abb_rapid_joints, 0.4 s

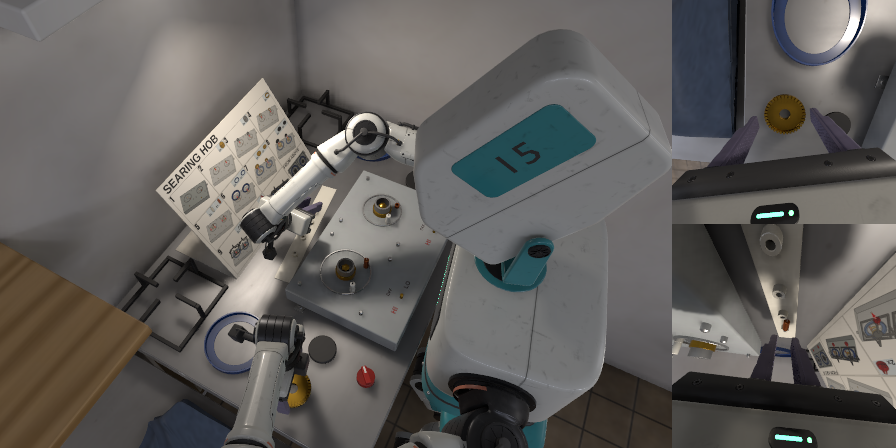R joints 92 7 -128 63 -93 106 -27, 506 -283 52, -15 -79 -60, 98 -18 0, 25. L joints 104 41 -117 119 -89 70 -98, 381 167 45, 0 0 -100, 12 -99 0, 93. Torso joints 385. Base. Camera 184 416 1032, 20 -55 -81, -94 -33 -1
T_ROB_R: MoveAbsJ [92.3,7.0,-127.9,63.1,-93.3,105.7,-26.5], vmax, fine, tool0;
T_ROB_R: g_MoveTo 24.6;
T_ROB_L: MoveAbsJ [103.6,41.4,-116.9,119.0,-89.3,69.8,-97.9], vmax, fine, tool0;
T_ROB_L: g_MoveTo 92.5;
Set_torso [384.7];
Set_base [0.0,0.0,0.0];

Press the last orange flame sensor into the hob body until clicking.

T_ROB_R: MoveAbsJ [90.5,6.4,-128.6,61.6,-94.0,104.8,-26.2], vmax, fine, tool0;
T_ROB_L: MoveAbsJ [103.6,41.4,-116.9,118.9,-89.2,69.8,-97.9], vmax, fine, tool0;
